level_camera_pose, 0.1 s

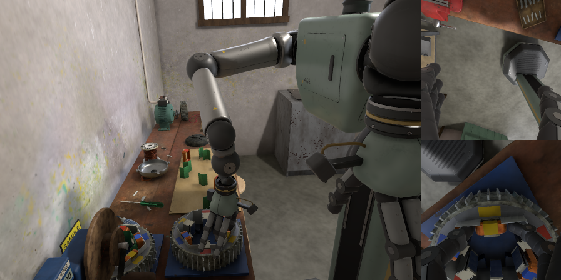R 23 566 652, -2 100 -1, -51 -2 -86, 46, tips 0 -33 145, 23 100 131, 0 31 147, -23 102 130. L 186 250 266, 0 100 0, -16 0 99, 126, tips 0 76 145, 23 -74 147, 0 -74 147, -23 -74 147. Base. Camera 649, -2 38 93, 100 4 0
R506641413498600499449498414046t500500500i500500500m500500500r500500500 L547562317500600500484500599126t500500500i500500500m500500500r500500500 B500500500

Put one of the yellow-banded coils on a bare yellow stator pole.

R506635415499600499453499412056t500494500i500503496m500504500r500501499
